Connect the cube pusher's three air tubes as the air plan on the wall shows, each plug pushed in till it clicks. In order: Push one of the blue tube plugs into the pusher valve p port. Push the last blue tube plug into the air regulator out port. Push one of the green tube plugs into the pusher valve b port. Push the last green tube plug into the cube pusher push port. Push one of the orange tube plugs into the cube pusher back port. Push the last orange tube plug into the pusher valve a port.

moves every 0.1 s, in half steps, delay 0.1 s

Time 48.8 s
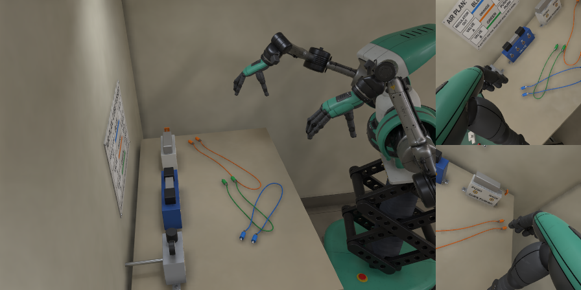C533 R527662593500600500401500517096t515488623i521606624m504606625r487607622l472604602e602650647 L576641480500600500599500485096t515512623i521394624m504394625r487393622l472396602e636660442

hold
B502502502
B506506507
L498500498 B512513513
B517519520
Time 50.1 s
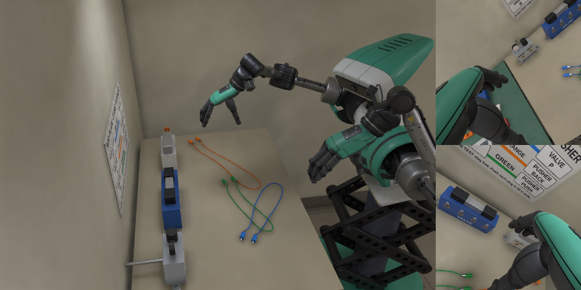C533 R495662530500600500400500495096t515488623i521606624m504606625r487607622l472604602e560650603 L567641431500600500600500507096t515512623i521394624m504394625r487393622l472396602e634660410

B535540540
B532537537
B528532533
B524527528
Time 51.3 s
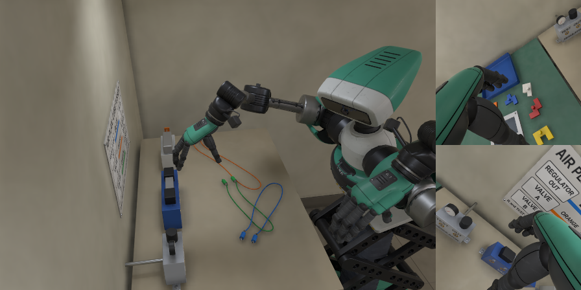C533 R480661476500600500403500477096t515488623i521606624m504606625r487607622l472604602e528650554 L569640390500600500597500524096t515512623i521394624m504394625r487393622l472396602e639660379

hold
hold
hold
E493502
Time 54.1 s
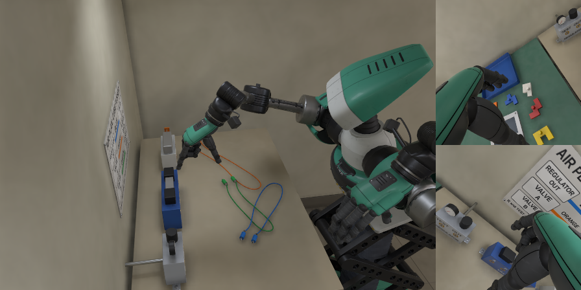C533 R480662476500600500403500477072t515488623i515605624m506544579r490540570l478539564e528650554 L568640390500600500597500524096t515512623i521394624m504394625r487393622l472396602e639660379

hold
Rr500500498l500500498
R506506501498502500500t500505502i500490502r500500499l500500499
R518518500496506499500t500510501i500484500
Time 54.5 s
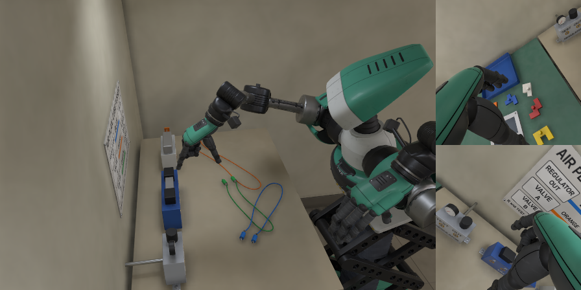C533 R480662476500600500403500477072t515488623i515605624m506543574r490540566l479539560e528650554 L568640390500600500597500524096t515512623i521394624m504394625r487393622l472396602e639660379

R535534501494510499500t500511501i500484497
R549552500491516498500t500511500i500488491
R559566501489520498500t500510496i501489484
R567574499487522498500t500511489i501489486
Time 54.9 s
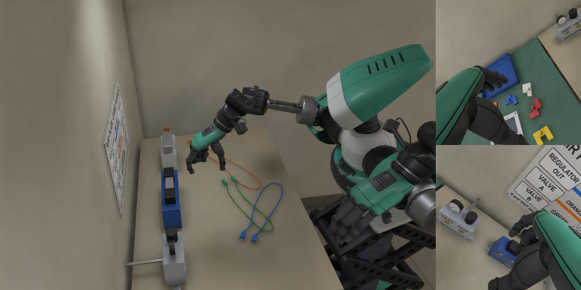C533 R487669476500600495401500484050t515499624i515586621m506543574r490540566l479539560e527655559 L568640390500600500597500524096t515512623i521394624m504394625r487393622l472396602e639660379

R573580498485522499500t500513483i501490491
R573582500485524499500t500510486i501490498
R571584498485524499500t501511492i501495500e499530515
R569586497485524499500t501510497i500495500e499524506
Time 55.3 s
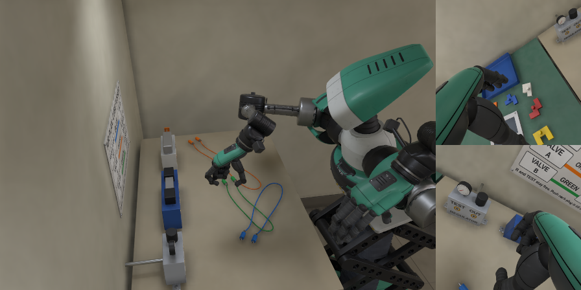C533 R502685475499599485400499501028t516515609i517573608m506543574r490540566l479539560e526664564 L569640390500600500597500524096t515512623i521394624m504394625r487393622l472396602e639660379

R567588497487524498500i500496500e498522502
R564590495488524500500t500502499e498514492
R558592495486524503500e499504486
R552592494486522503500t500502500e498512478
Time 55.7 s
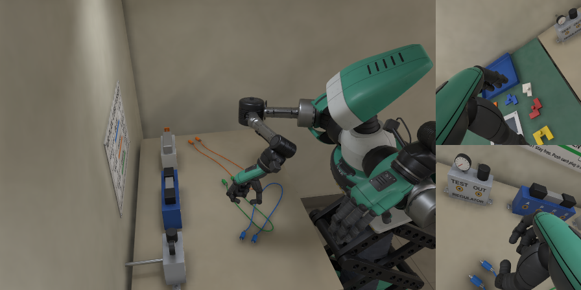C533 R516704474495597475402500519016t517524606i517567608m506543574r490540566l479539560e526668564 L568640390500600500597500524096t515512623i521394624m504394625r487393622l472396602e639660379

R541584492488520502500t501503500e498508470
R527574491490518502500t500501500i500499499e498512470
R515556493492512502500t501503499i501495498m500500499r500500499l500500499
R507542495496506501500t500501500i500499500m500501500r499500500l500500499
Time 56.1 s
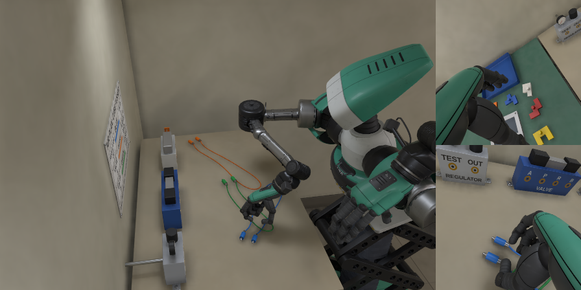C533 R524722472488594468406500533014t517526606i517567608m506543574r490540566l479539560e526670559 L568640390500600500597500524096t515512623i521394624m504394625r487393622l472396602e639660379

R501524496t500504499i500497499m500500499r500500499
Rt500500501i499503501m500500501r500500501l500500501
R502502500
hold
